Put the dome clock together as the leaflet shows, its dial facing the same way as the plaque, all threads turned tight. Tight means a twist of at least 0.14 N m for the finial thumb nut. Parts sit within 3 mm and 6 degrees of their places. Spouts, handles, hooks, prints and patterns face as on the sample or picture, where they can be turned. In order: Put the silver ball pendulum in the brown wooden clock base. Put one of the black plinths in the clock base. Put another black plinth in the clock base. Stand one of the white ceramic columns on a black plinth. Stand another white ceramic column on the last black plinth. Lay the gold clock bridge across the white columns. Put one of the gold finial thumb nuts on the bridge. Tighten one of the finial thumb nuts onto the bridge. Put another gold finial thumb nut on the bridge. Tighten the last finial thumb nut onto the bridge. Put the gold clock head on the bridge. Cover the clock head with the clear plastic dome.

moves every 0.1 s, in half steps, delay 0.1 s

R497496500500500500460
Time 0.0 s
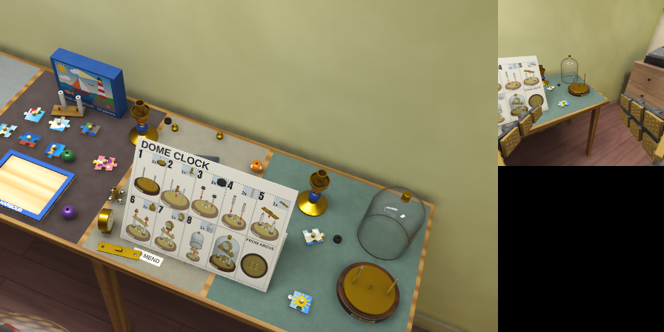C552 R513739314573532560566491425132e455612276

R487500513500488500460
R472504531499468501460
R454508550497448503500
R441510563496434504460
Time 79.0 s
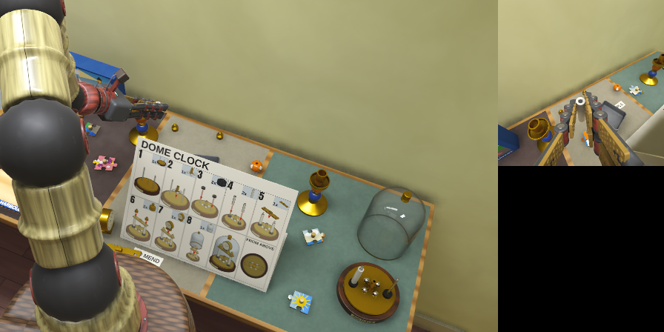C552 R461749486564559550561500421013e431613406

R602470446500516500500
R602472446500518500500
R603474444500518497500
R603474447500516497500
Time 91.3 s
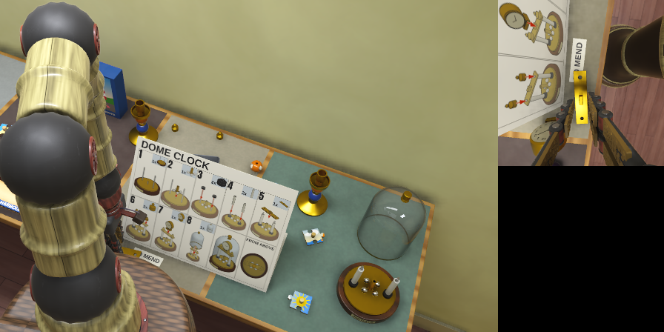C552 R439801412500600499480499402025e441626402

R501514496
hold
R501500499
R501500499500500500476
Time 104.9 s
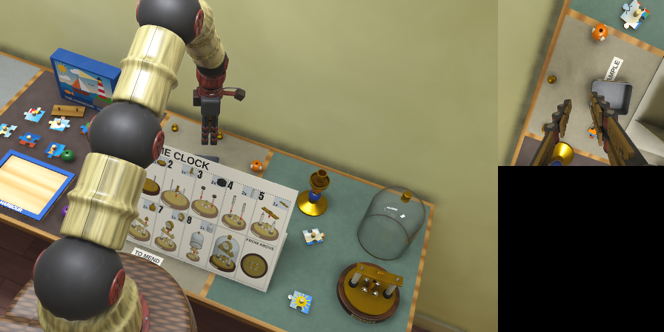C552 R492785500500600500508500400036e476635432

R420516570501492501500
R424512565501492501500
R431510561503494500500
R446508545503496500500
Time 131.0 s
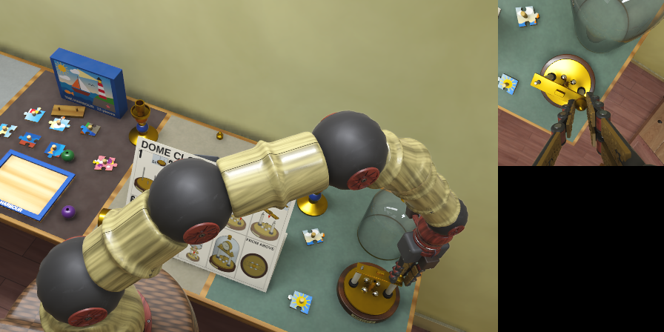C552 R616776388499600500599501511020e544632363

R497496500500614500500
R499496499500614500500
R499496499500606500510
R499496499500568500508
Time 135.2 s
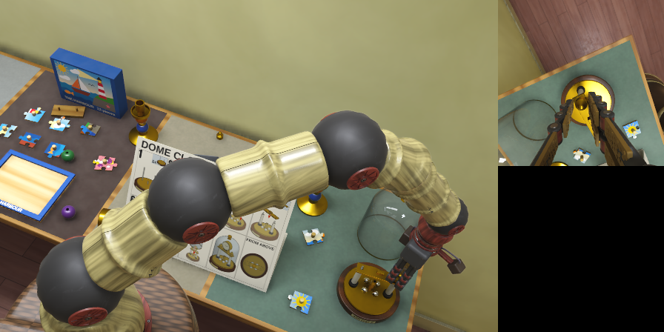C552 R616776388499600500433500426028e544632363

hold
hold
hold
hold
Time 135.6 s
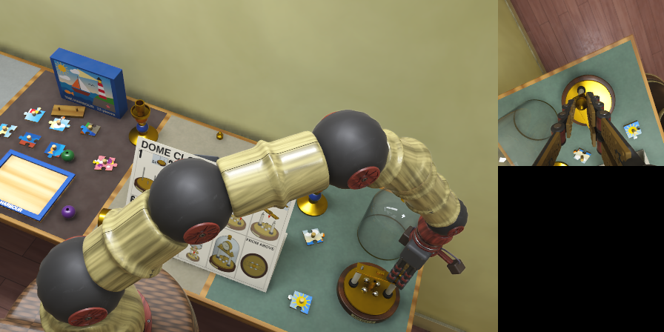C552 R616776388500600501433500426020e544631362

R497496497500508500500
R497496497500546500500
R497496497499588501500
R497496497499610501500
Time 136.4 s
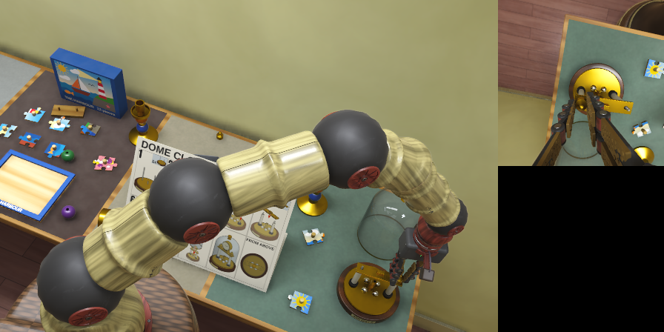C552 R616776388500600500402500522020e544632363

R496496499499614501500
R496496499499614501500
R496496499501614501500
R496496499501614501500
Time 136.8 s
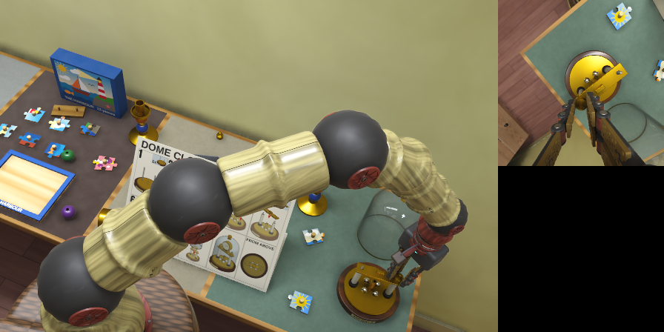C552 R616776387500600500451500587020e544632363

R497496500501614501500
R497496500500614500500
R497496500500614500500
R497496500501614501500
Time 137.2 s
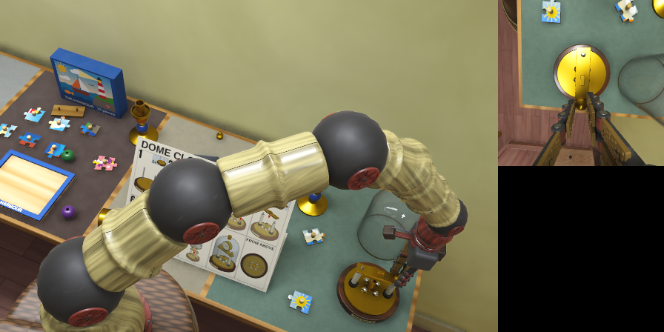C552 R616776387500600500532500595020e544632363

R497496500501614501500
R497496500500614500500
R499496501500612500500
R499496501500612500500
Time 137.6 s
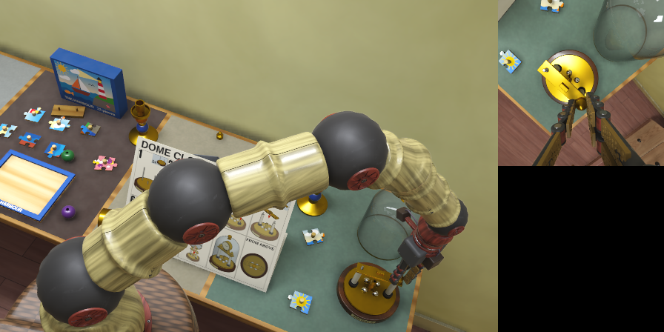C552 R616776387499600500592501540020e544632362

R499496501500614500500
R500496500500614500500
R500496500500614500500
R499496499500614500500
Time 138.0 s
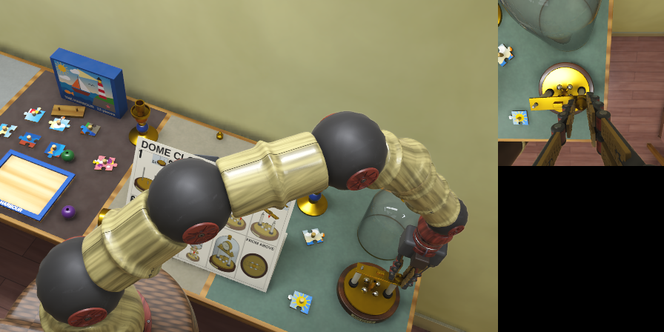C552 R616776387499600500591501460020e544632363

R499496499501606499509
R499496499501568499500
R499496499500526500500
hold
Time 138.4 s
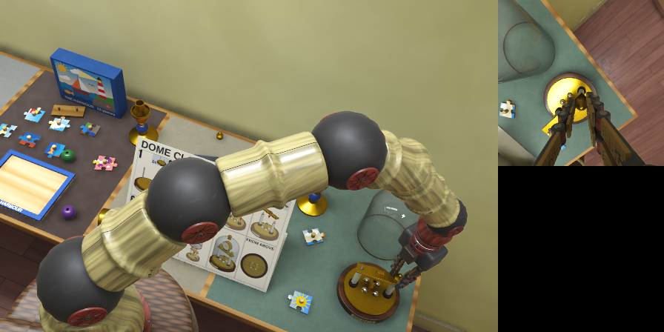C552 R616776388499600500551501414021e544632362

hold
hold
hold
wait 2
R499498499500454500500
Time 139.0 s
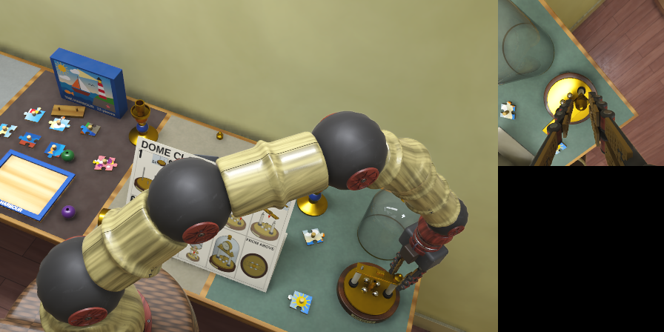C552 R616776388499600500551501414029e544632362

R499498499501408499500
R499496499501388499500
R497494497501386499500
R496496499500386500500
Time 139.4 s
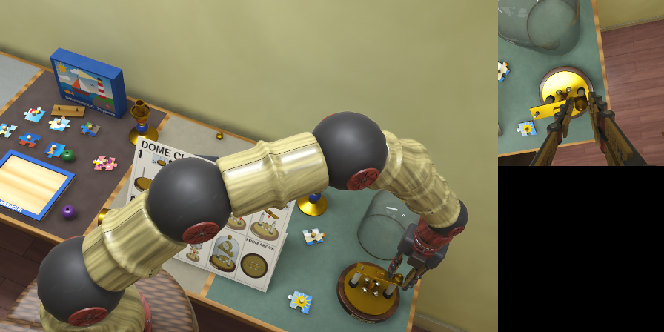C552 R616776388499600500592501461029e544632362

R496496499500386500500
R499496499501386499500
R499496499501386499500
R497496497499386499500
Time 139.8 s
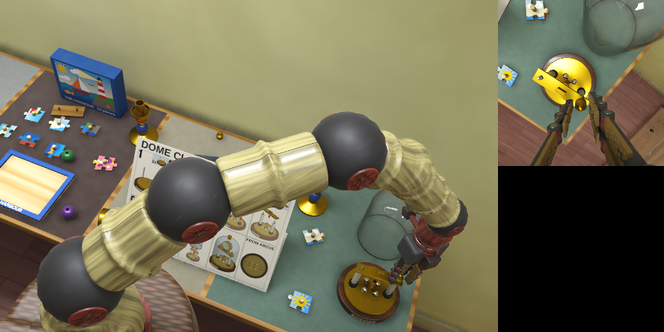C552 R616776388499600501590500543029e544632362

R497496497499386499500
R499494499501386499500
R499496499501388499500
R499496499500388500500
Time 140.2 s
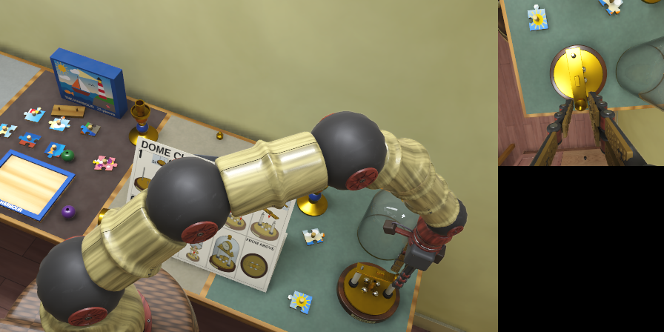C552 R616776388500600500529500596029e544632362

R497496497500386500500
R499494499500386500500
R499496499500386500500
R497496500501386499500
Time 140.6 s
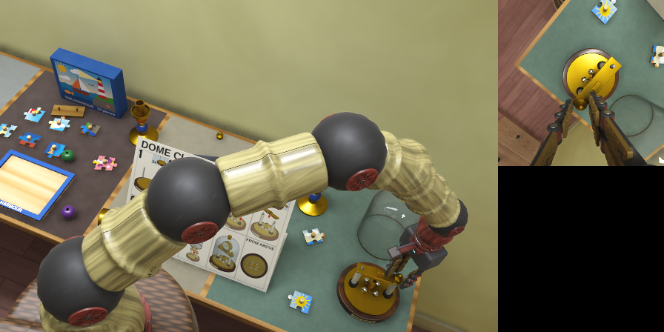C552 R616776388499600500449499586029e544632362

R496496499501386499500
R497496497501386499500
R499496499499386499500
R499496499499386499500
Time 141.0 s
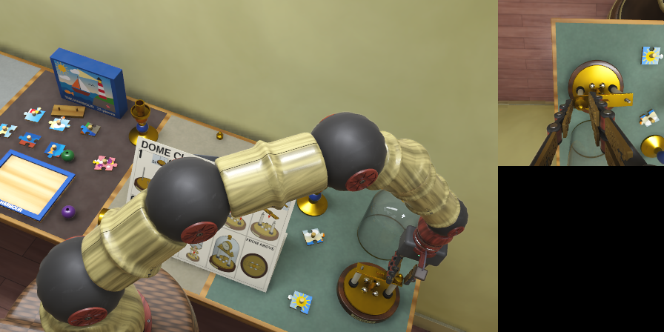C552 R616776388499600501402499519029e544632362

R496496499501386499500
R497496497501388499500
R497496497500394500500
R499496499500432500500
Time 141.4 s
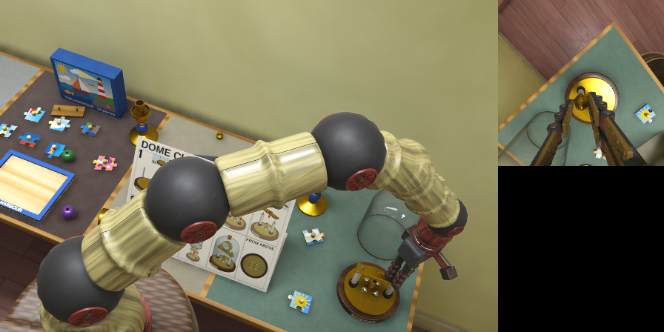C552 R616776387500600500419500441029e544632362

hold
hold
R496496499500500500471
hold
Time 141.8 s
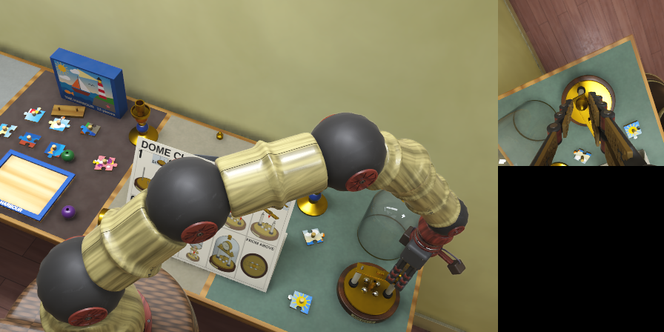C552 R616776388499600500433500426029e544633362

hold
hold
hold
hold
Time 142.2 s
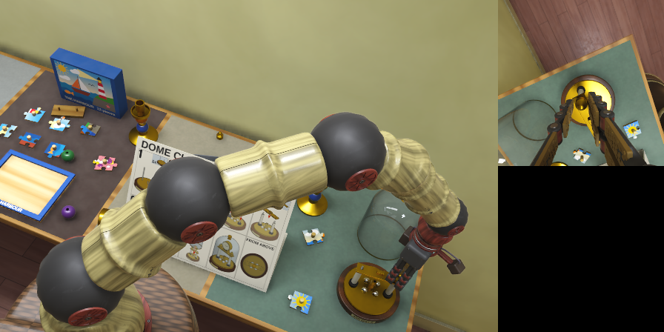C552 R616776388499600500433500426026e544633362

hold
hold
hold
hold
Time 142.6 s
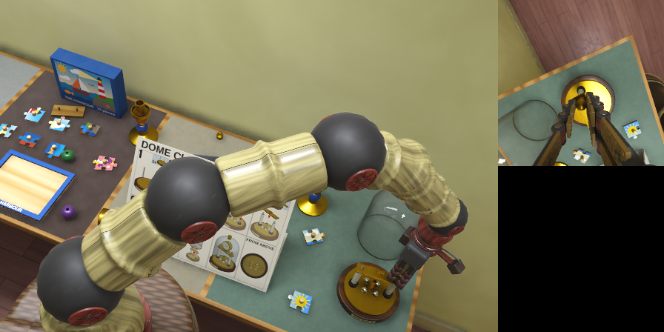C552 R616776388499600500433500426020e544633362

R497496497500508500500
R497496497500544500500
R497496497500584500500
R497496497500606500500
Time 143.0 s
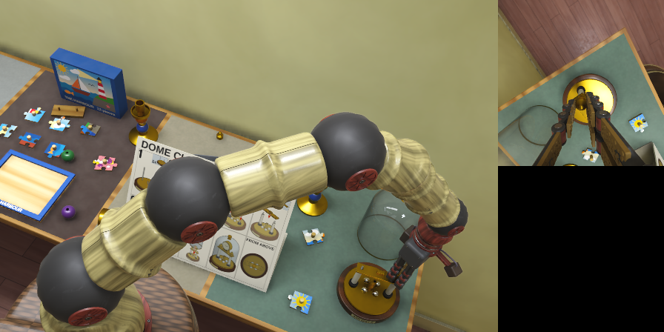C552 R616776388499600500419500442019e544633362

R497496497500610500500
R497496497500610500500
R497496497500608500500
R496496499499608501500
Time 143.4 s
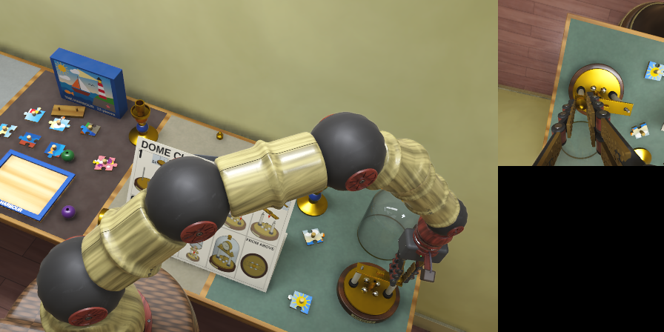C552 R616776388500600500402500518019e544632362

R496496499499610501500
R496496499501610501500
R496496499501610501500
R496496499501610501500
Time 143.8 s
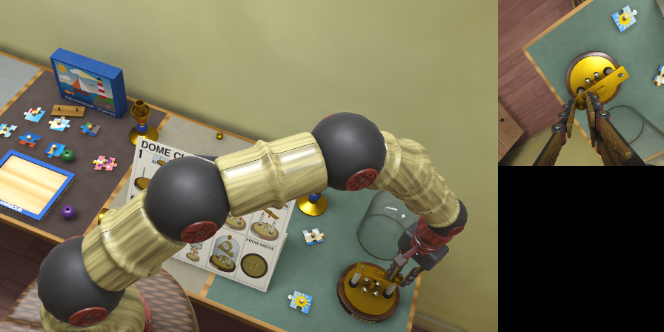C552 R616776387500600500445500583019e544632362

R496496499501610501500
R496496499501610501500
R497496500501610501500
R497496500501610501500
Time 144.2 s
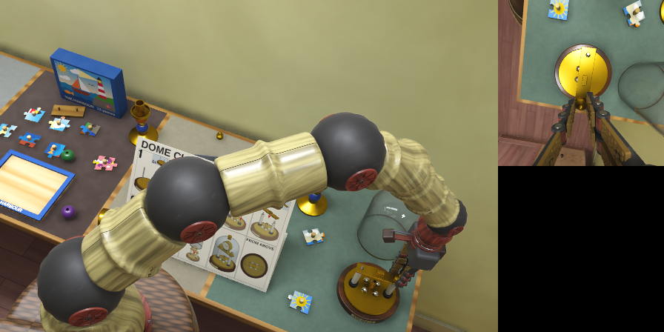C552 R616776387500600500522500598019e544632362

R497496500501610501500
R497496500501610501500
R497496500501610501500
R497496500500608500500
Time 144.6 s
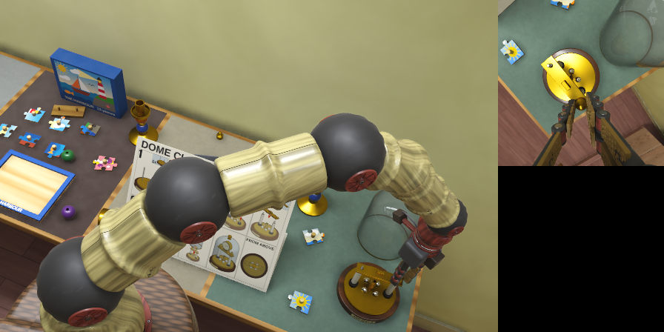C552 R616777387500600500586500552019e544633362

R499496501500608500500
R499496501500610500500
R499496501500606500500
R499496501501586501500
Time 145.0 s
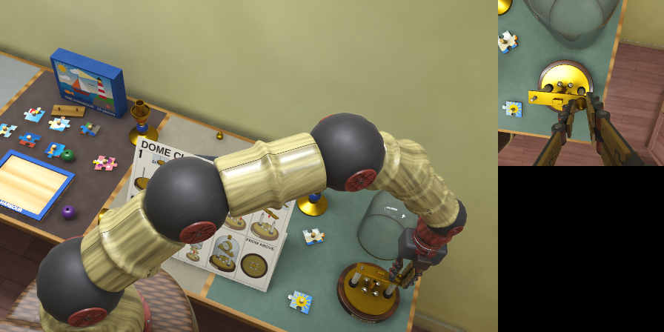C552 R616777387500600500597500475019e544633362

R500496500501564501500
R500496500500544500500
R500496500500530500500
hold
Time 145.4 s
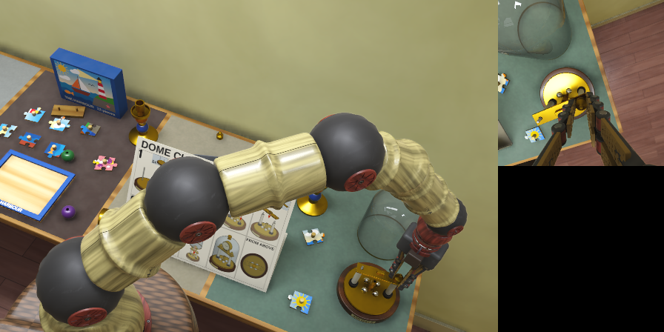C552 R615777387499600500578500437019e544633362

R499496499501506499500
Re517498503
Re518498504
hold
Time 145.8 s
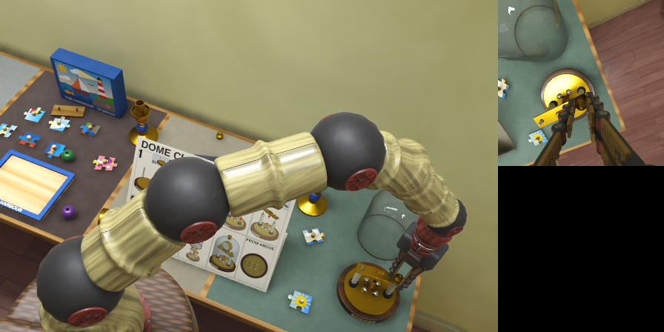C552 R616777387500600500575500434019e544633362

R499496499500502500510
hold
hold
hold
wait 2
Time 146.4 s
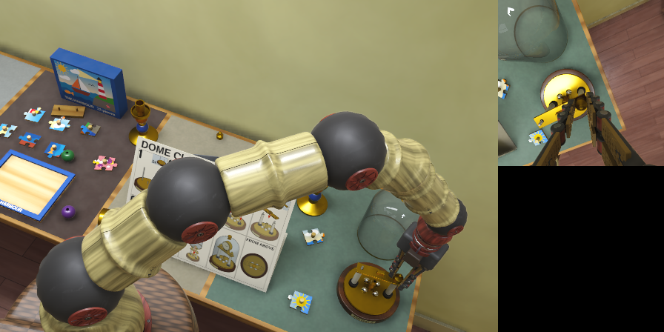C552 R616777388500600500575500434024e544632363

hold
hold
hold
R499468499
R494440503500496500500
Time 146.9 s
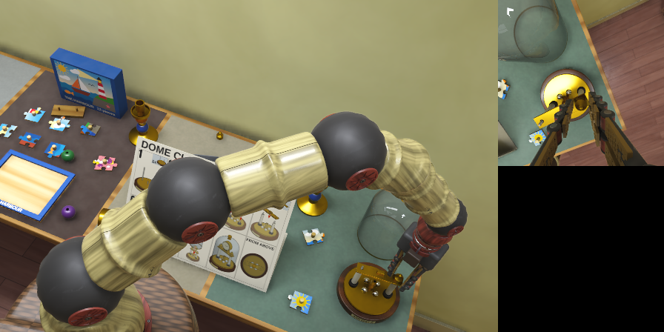C552 R616776387499600500575500433029e544632363

R477432517501484499500
R451452536500468500500
R434478555499452501500
R422500570499442501506
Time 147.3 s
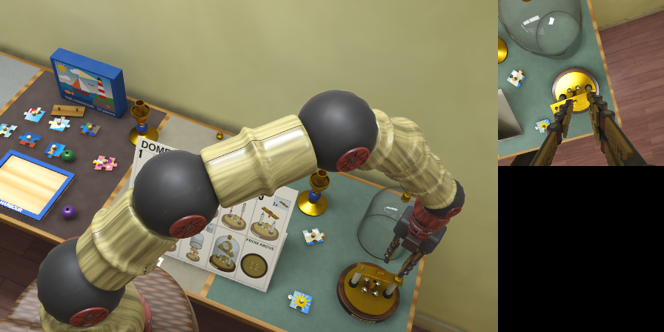C552 R610765393500600500584500446029e538623364

R418514574499440501500
R420514572500440500500
R420512572500438500500
R418514571501438501500
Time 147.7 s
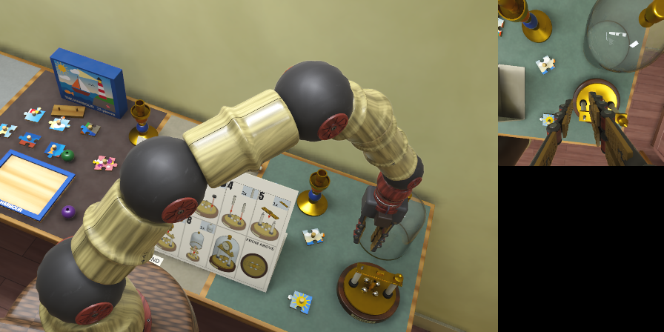C552 R593768409500600499599500488032e531620373

R420512572501438501500
R421514574500440500500
R420514575500440500500
R420514575500438500500
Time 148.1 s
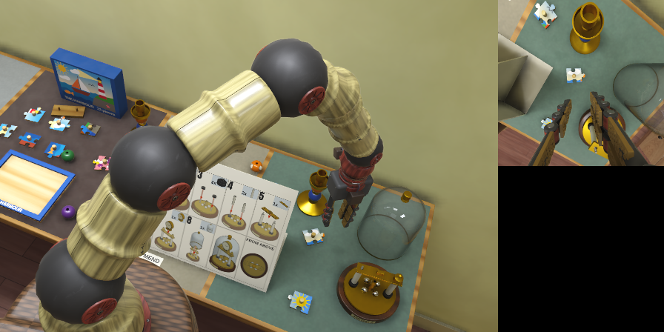C552 R576772425501600498594500533035e523620383

R420512575500438500500
R421512574500440500500
R423514575501440501500
R424514577501438501500
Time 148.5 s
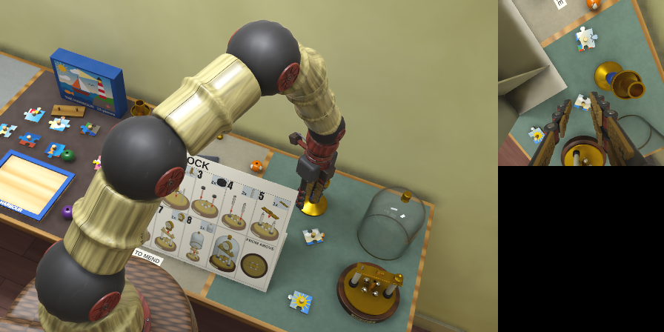C552 R559775441502600498570500571035e515621394

R425514578500438500500
R425512578501438499500
R425512581503438500500
R428514581503440500500
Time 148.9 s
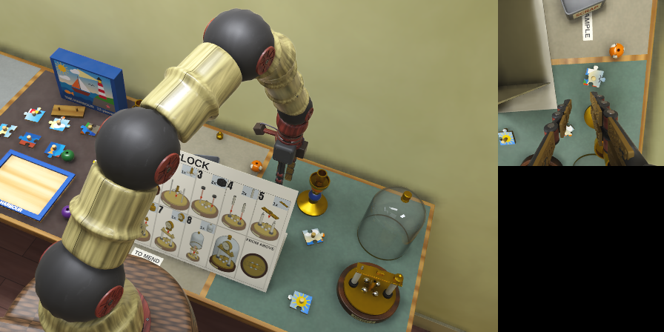C552 R544779458503600499530500595035e506625405

R431514584500440500500
R432512585500438500500
R434512587503438500500
R432512585503438500500
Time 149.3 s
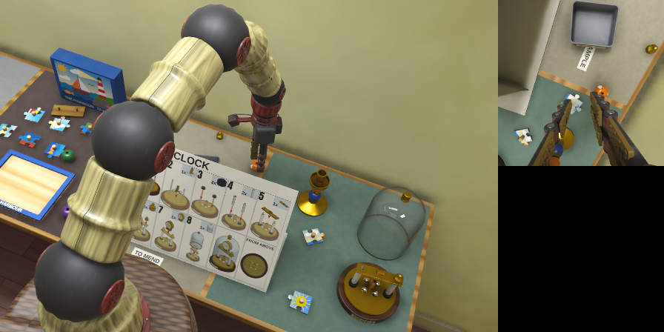C552 R529783477503600500485501599035e497631415

R435512585503438500500
R438512588503440500500
R440514589501440499500
R441512591501440499500
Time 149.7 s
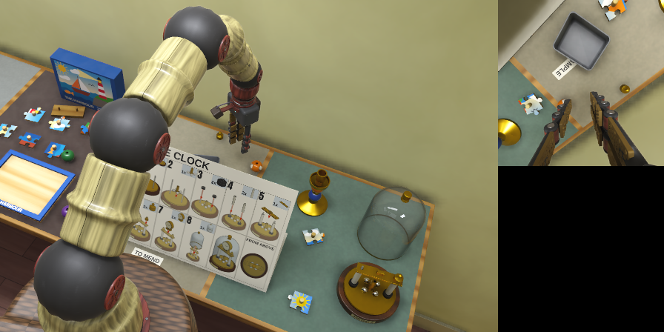C552 R516786496503600502443500582035e489639424

R444512585503442500500
R451510578503448500500
R463506560503460500500
R476502538501472501500
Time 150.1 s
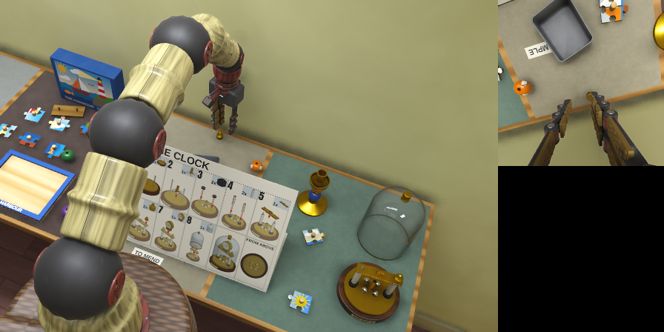C552 R504790514502600503415501553035e482650432

R487498518501484501500
hold
Re503504511
R501496496
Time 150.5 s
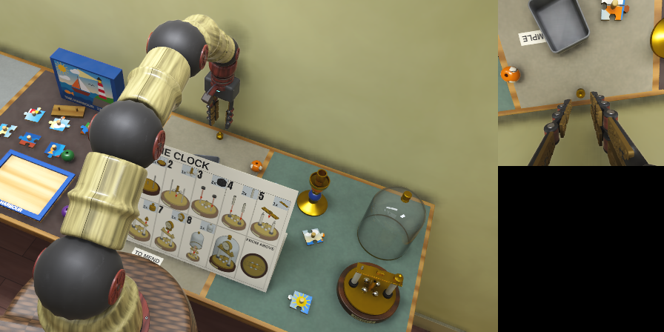C552 R502790518502600503410500544035e480654434

hold
hold
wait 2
R501496496
hold
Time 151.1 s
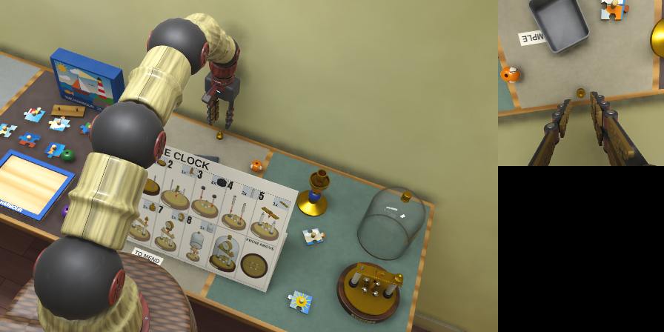C552 R502790518502600503410500545035e480653435

R501496496
hold
hold
hold
R499520499
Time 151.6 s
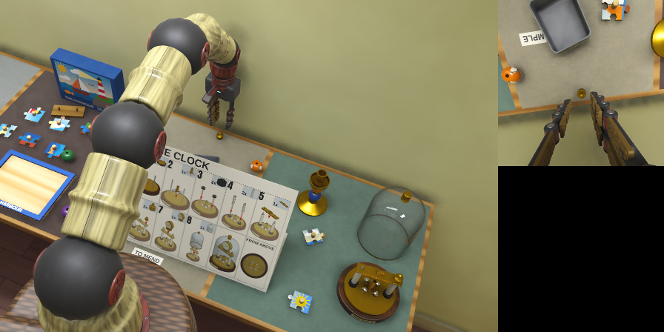C552 R502790517502600503411500545035e480653435

R499542499
R499558496
R501550501
R500540500
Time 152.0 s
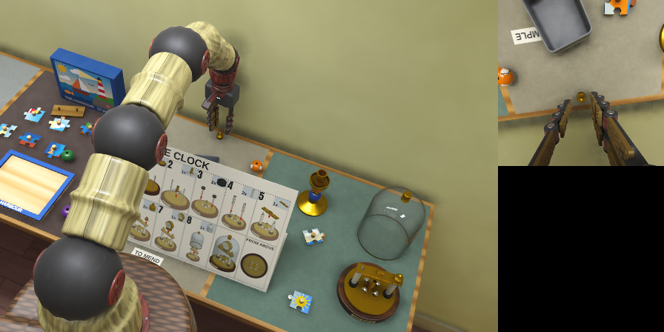C552 R502798517501600503411500545035e480660436

R499526499
R500510497
R500500497
hold
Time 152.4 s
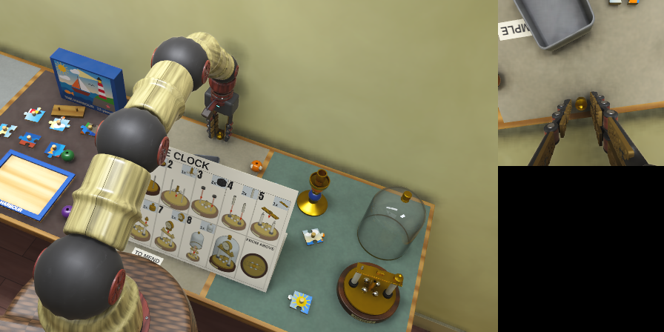C552 R502805518501600503411500545035e481666437

R500496497501500499474
hold
R500496497500500500500
hold
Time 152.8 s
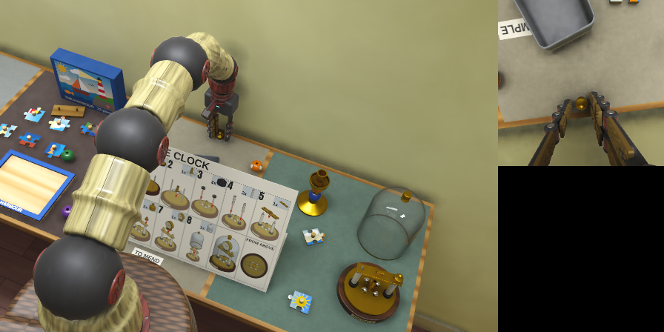C552 R502805518502600504411500545035e480665437

hold
hold
hold
hold
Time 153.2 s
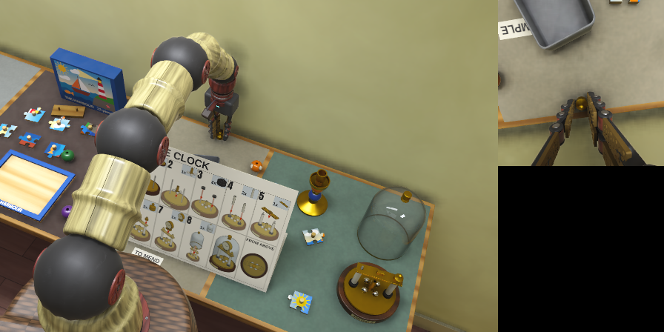C552 R502805518502600504411500545021e481666437

hold
hold
hold
hold
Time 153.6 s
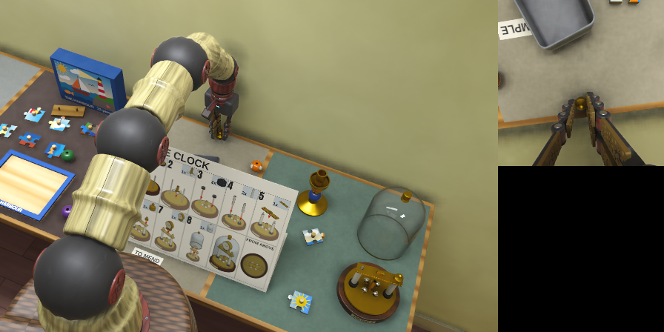C552 R502805518502600504411500545020e481666437

R504474490500498500500
R513454479500492500500
R534448455500482500500
R551460426499470501500
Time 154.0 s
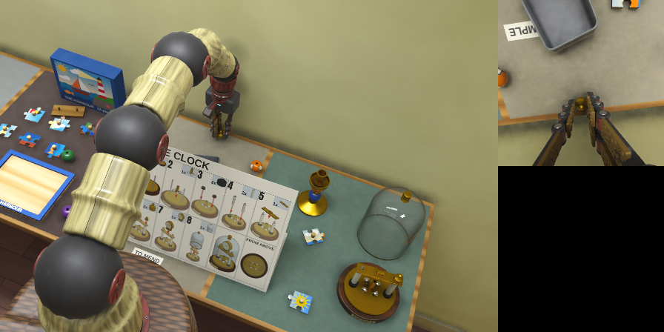C552 R504801516502600504409500542020e481660436

R563464413499464501500
R568466412499462501500
R565468412497462500500
R563468413497464500500
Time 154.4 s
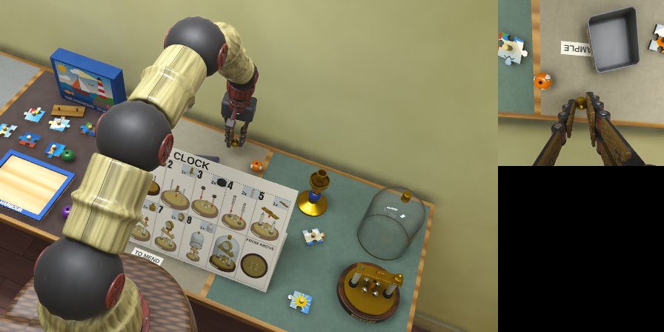C552 R516793500500600504402499519020e490646428

R565468412497464497500
R563470411497462497500
R563470411499462499500
R565470412497462500500
